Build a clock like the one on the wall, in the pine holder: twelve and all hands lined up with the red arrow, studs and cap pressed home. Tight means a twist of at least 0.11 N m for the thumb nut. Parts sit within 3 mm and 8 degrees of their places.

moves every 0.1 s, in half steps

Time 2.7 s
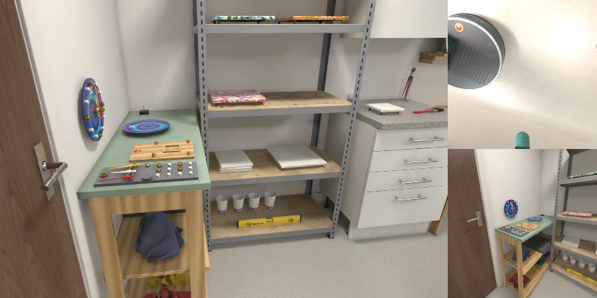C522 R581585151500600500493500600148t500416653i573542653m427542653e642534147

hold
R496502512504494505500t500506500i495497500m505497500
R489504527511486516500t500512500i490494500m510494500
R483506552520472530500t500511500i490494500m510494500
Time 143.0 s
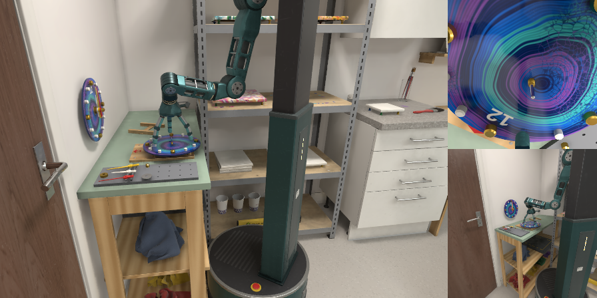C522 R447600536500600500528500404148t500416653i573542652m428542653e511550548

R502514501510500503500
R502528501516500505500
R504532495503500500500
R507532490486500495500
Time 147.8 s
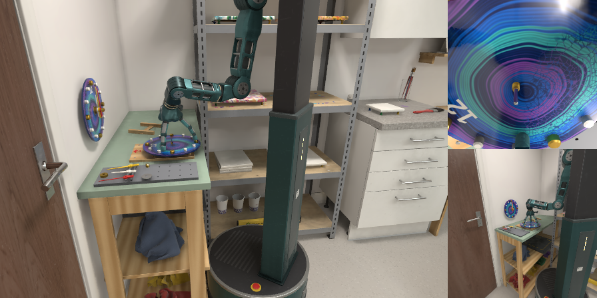C522 R449604532503600501567499426148t500415652i581547648m427542652e517551550

R498534499495500516500i492496504
R502534501i488493506
R506532502i485491509
R510518503499502502500i482490510
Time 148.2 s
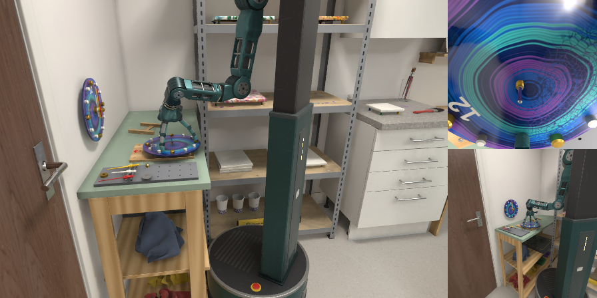C522 R448604532502600500567499426148t500415652i584548646m427542652e516551550

R516502505500502493500t500502501i480488510
R516484505500500503500i481489509
R510468500496502515500t500504502i484491506
R505470486497516513500t500501500
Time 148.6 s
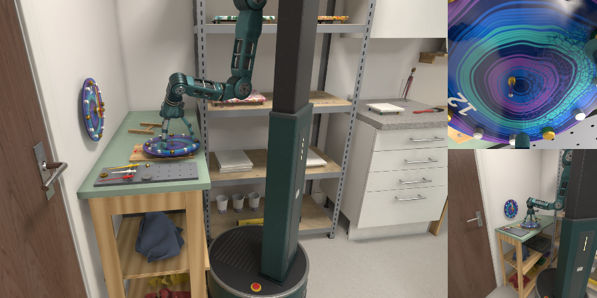C522 R451600533503600501566499425145t500416653i565537656m427542652e518551551

R501482473500528507500i505503498
R495500466500534503500t500499499i510506496
R493510467500532500500t500499500i510506496
R493508480500520500500
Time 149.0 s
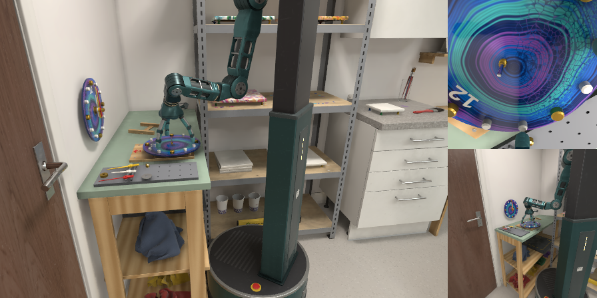C522 R450599525500600501546501411148t500416652i571541654m427542652e513550547

R498504493
hold
hold
hold
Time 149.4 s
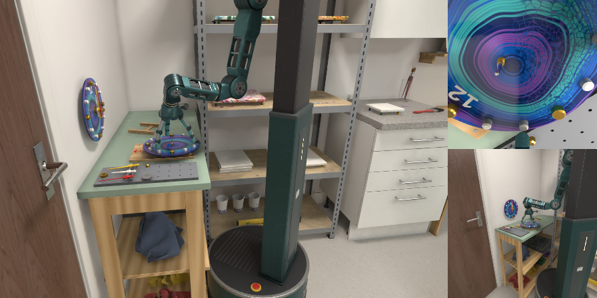C522 R450600525499600500545501411148t500416653i572542653m427542652e512550546

R500500500
R500506500494500495500
R500514503484500491500
R499522504484500498500
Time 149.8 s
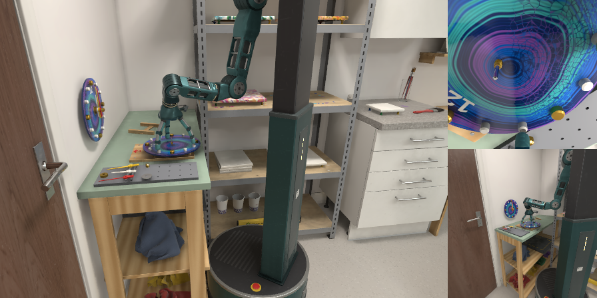C522 R450602525503600493545493411148t500416653i572542653m427542652e512550547

R495526506493500512500
R494526505500500520500
R495534504500500520500
R498536503502502517500i492495504
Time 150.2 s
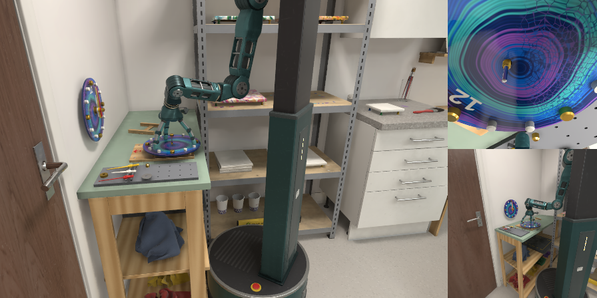C522 R448603526495600491545494411148t500415652i582547647m427542652e514550548

R502536501502502514500i488493507
Ri485491509
R506534502i482490510
R509526502501500508500i480488510
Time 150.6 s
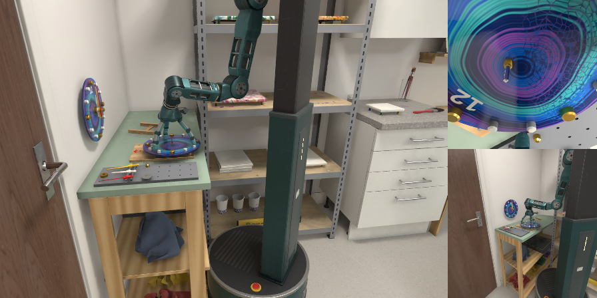C522 R447603526496600492545495411148t500415652i583548647m427542652e514550548

R513512500500500497500t500501500i478487511
R514496498504500495500i478487509
R511480496512500501500t500504501i481489507
R501474498512492507500
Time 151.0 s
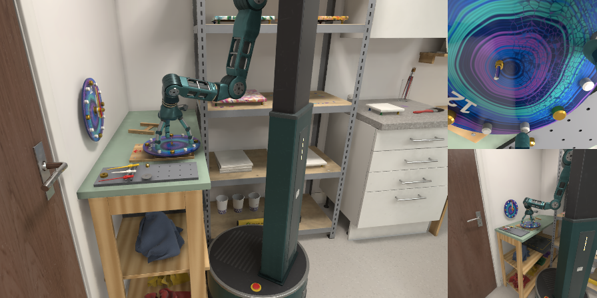C522 R450600525503600498545497411143t500416652i561535657m427542652e512550546

R492478507507476508500t500500501i503502499
R485492513502468504500t500499500i511507496
R481506515500466503500i513507495
R484510511500474503500
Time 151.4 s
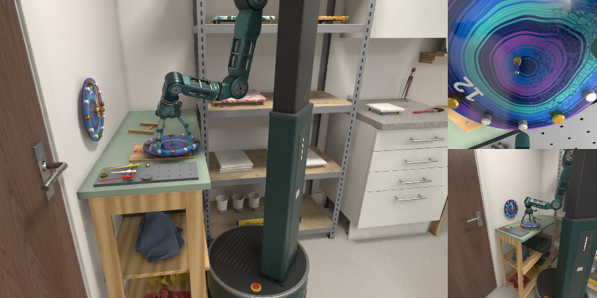C522 R447599528500600500564500423148t500416653i570540654m427542652e514550548

R494506505
hold
R500500500500500500500
hold
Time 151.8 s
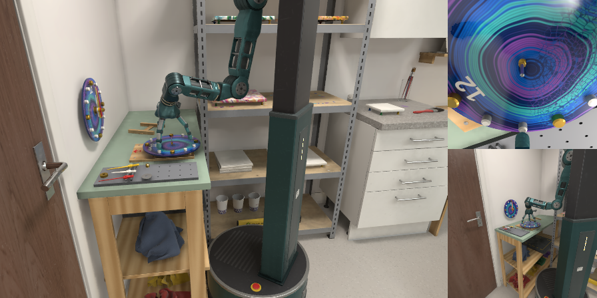C522 R446599528500600500566500425148t500416652i572542652m427542652e514551548

hold
R500516500490498503500
R501530498484496505500
R504532505499498502500
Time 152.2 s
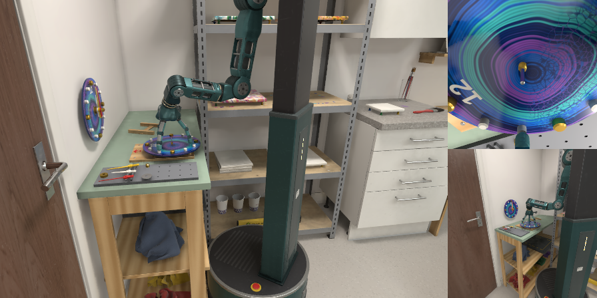C522 R446603528498600493568497426148t500416652i573542652m426543652e517551550

R507530510515500497500
R510534513522500491500
R510540510523500490500m506496504
R508540506520500490500m510494506
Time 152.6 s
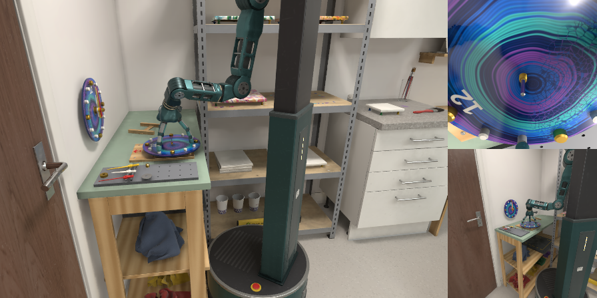C522 R447604530498600499567501426148t500416652i574543652m417548646e516551549

Rm514492508
Ri499499501m517490509
R507536500518500493500m519489510
R504522495506500495500i498499502m521488511
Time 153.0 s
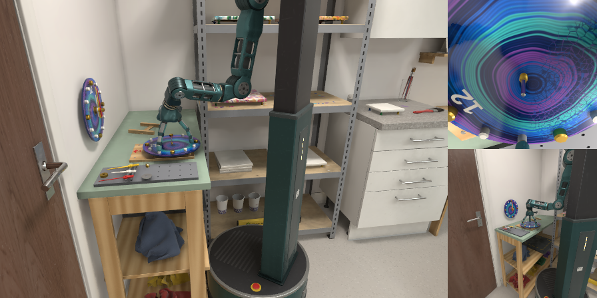C522 R447604530498600498568500426148t500415652i575543651m419547648e516551550

R500504490497500498500m522487511
R498484486504500498500t500502501m522487509
R497470490514496495500i497498502m519489507
R501470496512480497500i499500500
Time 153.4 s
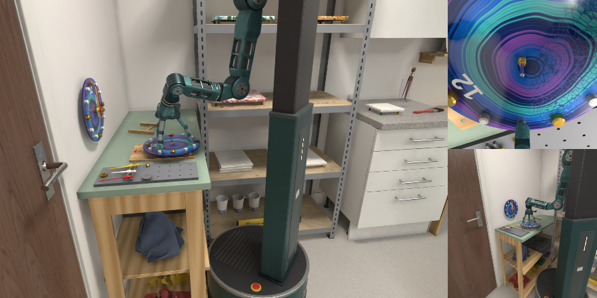C522 R446600528499600498570499428141t500416653i572542654m440535658e516551549

R506480499507464500500m496502498
R509492502503456500500m488507495
R507500500501454498500i501501499m486508495
R504508501500454500500
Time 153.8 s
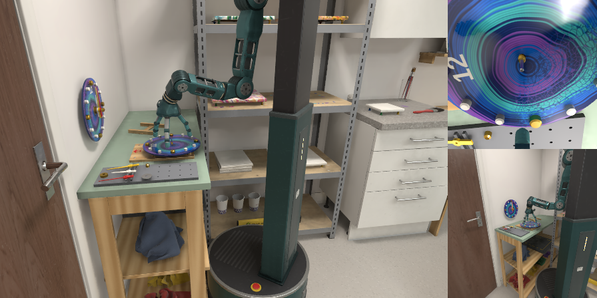C522 R448598528500600500589500455148t500416653i573542653m430540654e519551551

R504512501500458500500m495503498
R503508500500474500500
hold
hold
